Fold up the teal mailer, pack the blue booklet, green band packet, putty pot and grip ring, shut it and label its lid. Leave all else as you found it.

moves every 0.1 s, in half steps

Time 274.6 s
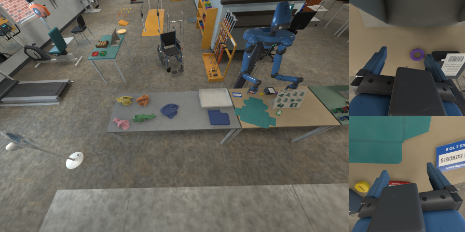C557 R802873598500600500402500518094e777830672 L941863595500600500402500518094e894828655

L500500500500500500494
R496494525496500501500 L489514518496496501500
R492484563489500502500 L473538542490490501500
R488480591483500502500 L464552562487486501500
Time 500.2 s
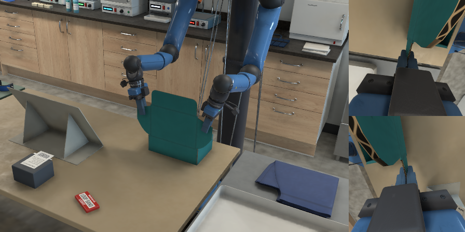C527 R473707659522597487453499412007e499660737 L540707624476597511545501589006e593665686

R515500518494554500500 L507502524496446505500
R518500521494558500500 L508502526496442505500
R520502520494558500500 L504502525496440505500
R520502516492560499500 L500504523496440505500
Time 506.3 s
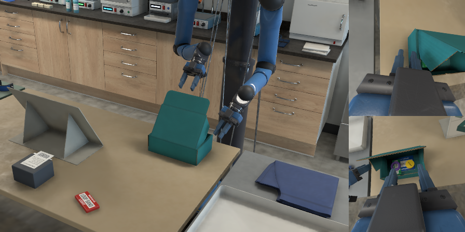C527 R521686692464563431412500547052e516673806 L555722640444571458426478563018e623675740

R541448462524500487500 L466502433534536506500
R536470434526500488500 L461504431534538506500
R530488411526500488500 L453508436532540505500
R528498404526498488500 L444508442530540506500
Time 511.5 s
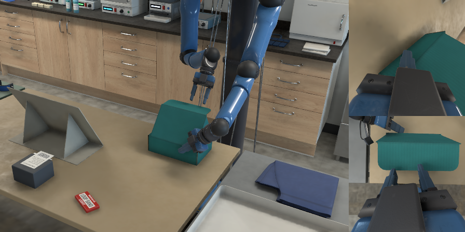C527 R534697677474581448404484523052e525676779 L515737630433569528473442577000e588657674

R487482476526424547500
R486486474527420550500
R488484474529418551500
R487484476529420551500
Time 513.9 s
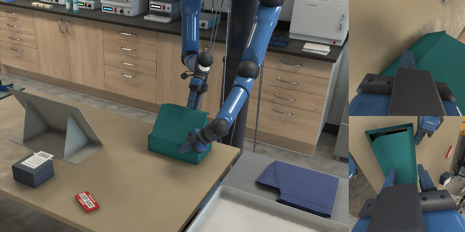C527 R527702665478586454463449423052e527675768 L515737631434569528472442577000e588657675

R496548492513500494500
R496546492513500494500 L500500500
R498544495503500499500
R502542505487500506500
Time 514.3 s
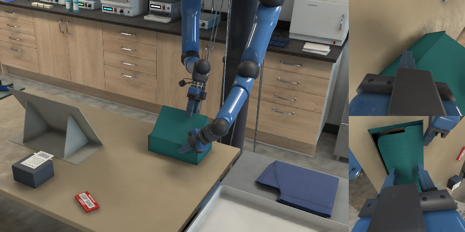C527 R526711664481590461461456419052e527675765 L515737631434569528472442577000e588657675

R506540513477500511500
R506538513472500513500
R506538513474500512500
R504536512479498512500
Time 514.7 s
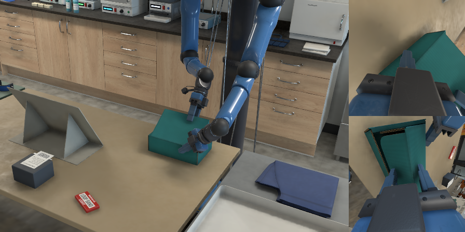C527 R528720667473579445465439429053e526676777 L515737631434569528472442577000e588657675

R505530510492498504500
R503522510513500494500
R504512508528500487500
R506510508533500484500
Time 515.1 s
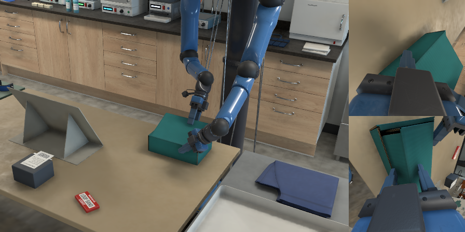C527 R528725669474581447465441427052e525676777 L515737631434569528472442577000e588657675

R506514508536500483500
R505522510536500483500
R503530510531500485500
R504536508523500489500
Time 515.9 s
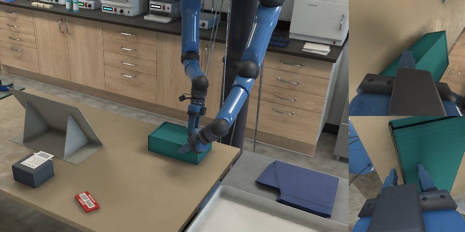C527 R530734672489597478458476412052e527675764 L515737631434569528472442577000e588657675

hold
R502472505500498500486 L515480486500498500530
R502446505500496500500 L533458473500494500500
R499438496502490501500 L542438472
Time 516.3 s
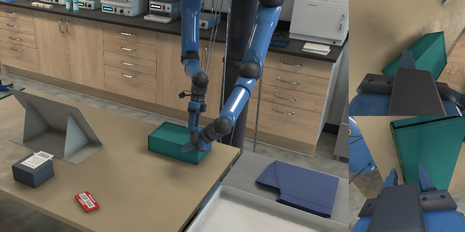C527 R530729673490597478459476412043e526675765 L518733628433569527471442576000e591660677

R493446485504480501500 L543428475498498499500
R484454469506468502500 L548432472490502499500
R476460455508458503500 L552446472480506495500
R471464449509454503500 L558466468469512493500
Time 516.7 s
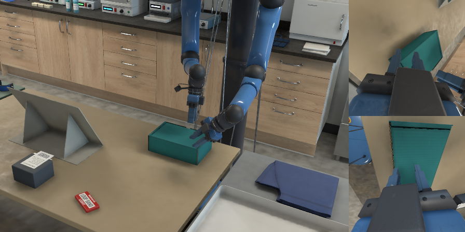C527 R527718667493598480481479404038e526673757 L529719622435572522471449581030e598664682

R470466447508454503500 L564484463459516490500
R472466448508452503500 L567492462453516490500
R473464450507452505500 L567492462451516489500
R472462452507452505500 L567492462451518489500
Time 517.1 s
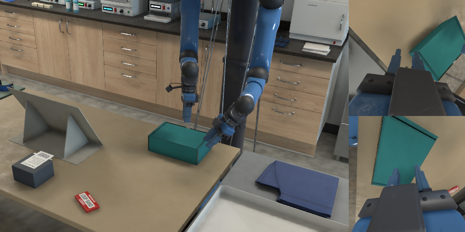C527 R521712656497599484513485402038e524667743 L542716614441581505477477595030e603668688

R472464452509452503500 L567490460453516490500
R471466449509452503500 L567490460453516488500
R471466449508452503500 L565490459452516487500
R471464449508454503500 L565488459451516489500
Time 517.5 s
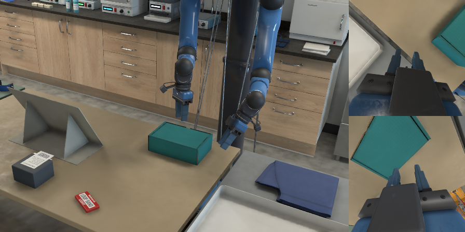C527 R515704645499600490548492412038e520658728 L557714606448583482490515598030e608671694

R471464449508454503500 L565488461453516490500
R471464451507452505500 L565486461453516490500
R473466456505456504500 L565486461451516489500
R485478471504472501500 L565486461451516489500
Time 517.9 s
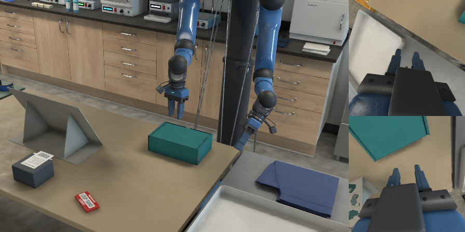C527 R508696633499600497578498437038e517646714 L573711596450575456506553584030e612673701

R495492490 L564484463451516489500
L564482463451516489500
L564482463451516489500
L563484465451516489500
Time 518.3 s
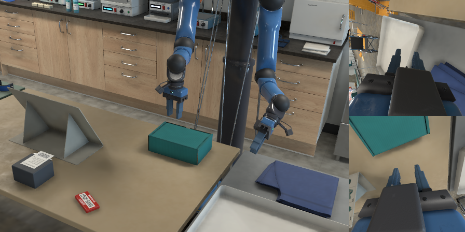C527 R507695632500600498581499441038e516644713 L585708588450561439519576562030e615674704

L558486468455516490500
L537490479470510494500
hold
L500500500
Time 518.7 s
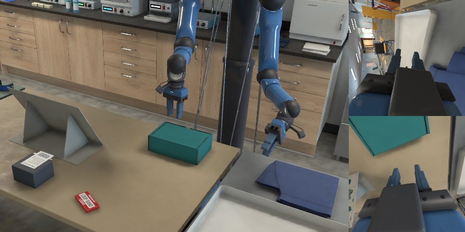C527 R507695632499600497580499441038e516644713 L595705583447547429528588537030e617674704

hold
hold
L500498500
hold
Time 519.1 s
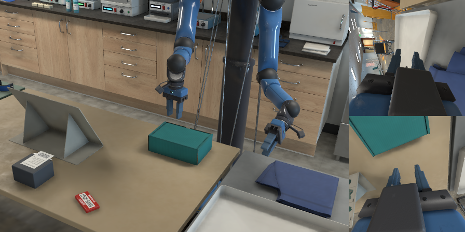C527 R507695632500600497580499441038e516644713 L595705583447547429528588537030e617674704

L500498500
hold
hold
hold
L500498500 B502499494
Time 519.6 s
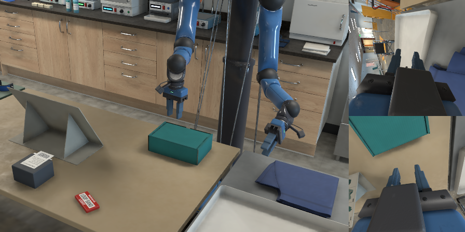C527 R507695632500600497580499441038e516644713 L595705583447547429528588537030e617674704

B507498484
B512497472
B516495462
B520493452
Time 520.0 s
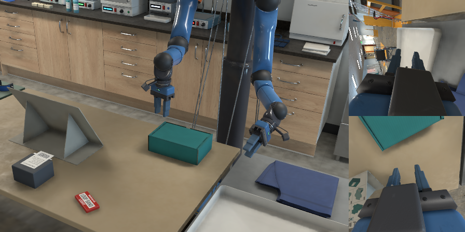C527 R494694635499600497575499434038e509644715 L577705579441547434531589535030e608674698

B524491443
B526491436
B528490430
B530489426
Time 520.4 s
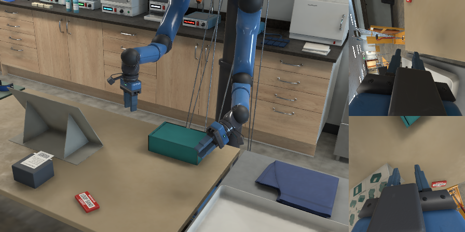C527 R454695650499600498559499419038e490644723 L524705576428547448538588528030e584674687

B532488423
B532488422
B531488423
B529489427
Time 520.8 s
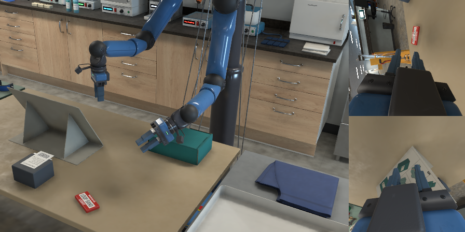C527 R417695674498600498539499408038e469644737 L467705587418547467543588518030e552674680

B527490432
B525491438
B522493446
B518494455
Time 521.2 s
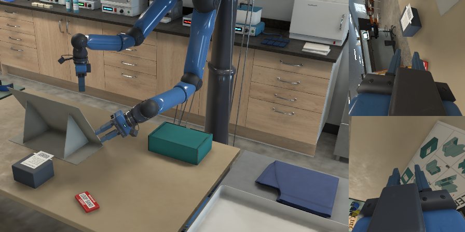C527 R394695699498600498522499402038e455644752 L427705604414547482546588510030e526674680

B514495466
B510497477
B505499488
hold
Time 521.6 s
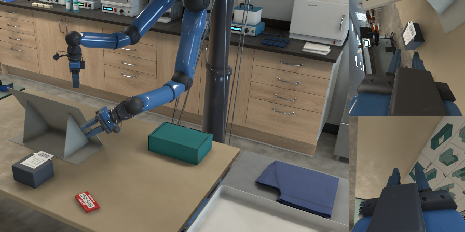C527 R387695708498600498516499401038e450644759 L414705611413547487547588507030e516674682

hold
hold
hold
hold
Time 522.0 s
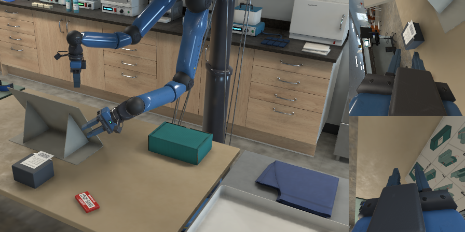C527 R388695707498600498516499401038e450644759 L416705611413547487546588507030e516674682

hold
R500504500 L500504500
R502516501e500518500 L502516501e500518500
R503534499e500536500 L503532499e500536500
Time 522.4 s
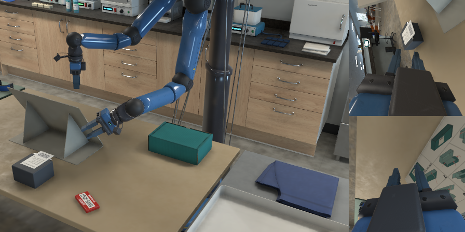C527 R387698707498600498516499401038e450645759 L415708611413547487546588507030e516675681

R502548501e500544500 L500548500e500544500
R498550499e500542500 L498550499e500542500
R497546501e500542500 L500546500e500542500
R500540500e500542500 L500542500e500542500
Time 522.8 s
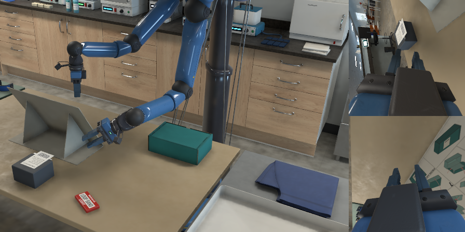C527 R387707707498600499516499401038e450655759 L415717611413547487546588507030e516685681

R502538501e500542500 L502540501e500542500
R502534501e500542500 L502534501e500542500
R500522500e500534500 L502522501e500536500
R500508500
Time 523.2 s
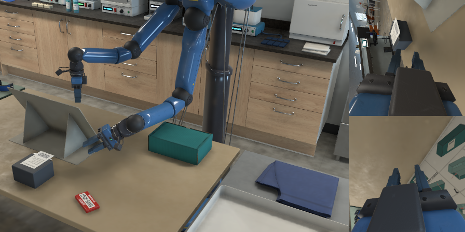C527 R387715707498600498516499401038e450663759 L416725611413547487546588507030e516694682

hold
hold
hold
hold
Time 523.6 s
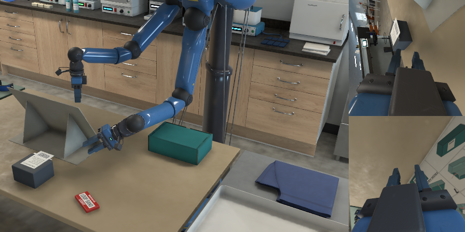C527 R387715707498600498516499401038e450663759 L416725611413547487546588507030e516694682

L469508504
L440518506500502500500
L430520507
L433518504500502500500
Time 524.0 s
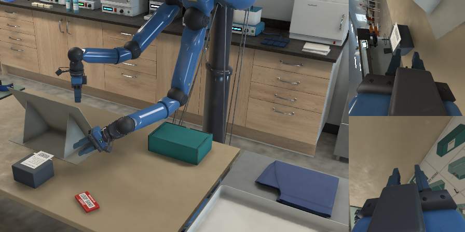C527 R387715707498600498516499401038e450664759 L403728612412547488546588507030e510692678

L436514501
L441510500
L441510500
L446508498
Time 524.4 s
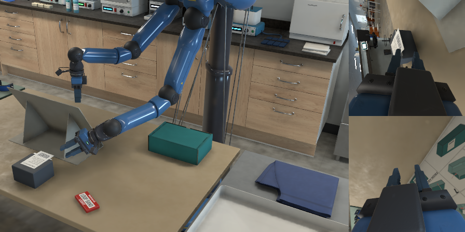C527 R387715707498600498516499401038e450664759 L390731612412547488546589506030e501688672

L466504499
hold
L502500501
hold
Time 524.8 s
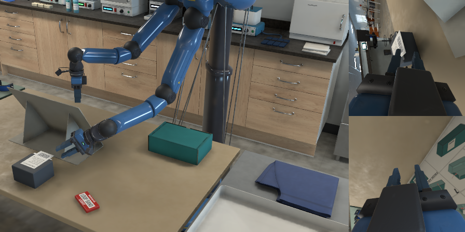C527 R387715707498600498516499401038e450664759 L387732611412547488546588506030e497686670

hold
hold
L500502500
hold
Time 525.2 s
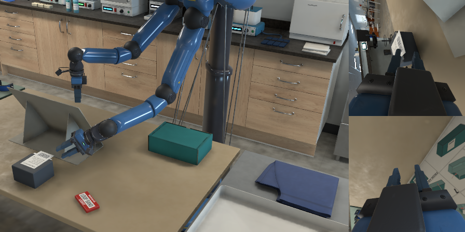C527 R387715707498600498516499401038e450664759 L387732611412547488546588507030e497686670

hold
hold
L482506496500504500500
L464514494500506500500
L458512493
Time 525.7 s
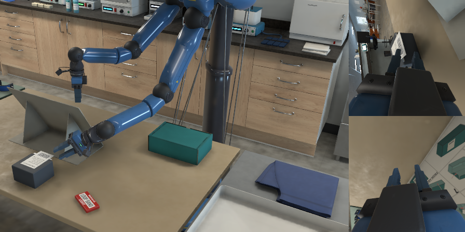C527 R387714707498600498516499401038e450664759 L383733611412546490546589505030e493683667

L463508496
L467502497
L473498499
L484496498
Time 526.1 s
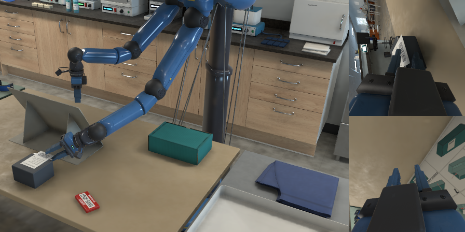C527 R387715707498600498516499401038e450664759 L376734610412547490546588505030e485677662

hold
hold
L502500501498500499470
hold
